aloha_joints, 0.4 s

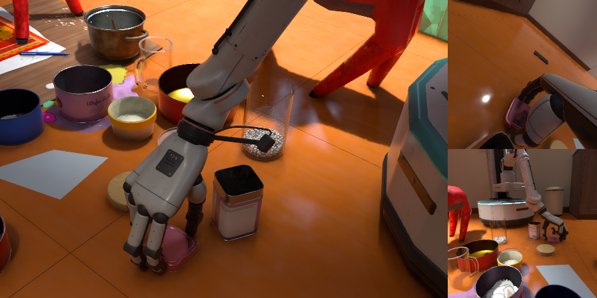R joints 14 80 72 -90 -37 58, 704 -29 23, 1 0 -100, 70 71 0, 79, tips 22 14 177, 34 114 178, 9 114 178, -14 57 94, -30 55 85. Torso joints 18. Camera 734 583 713, -14 -78 -61, -99 13 7
[0.241, 1.399, 1.261, -1.576, -0.640, 1.007, 0.58, 0.022, 0.014, 0.177, 0.034, 0.114, 0.178, 0.009, 0.114, 0.178, -0.014, 0.057, 0.094, -0.030, 0.055, 0.085, 0.018]

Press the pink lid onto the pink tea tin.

[0.241, 1.399, 1.261, -1.575, -0.640, 1.007, 0.45, 0.024, 0.046, 0.173, 0.033, 0.101, 0.177, 0.009, 0.101, 0.175, -0.014, 0.057, 0.087, -0.029, 0.057, 0.078, 0.018]
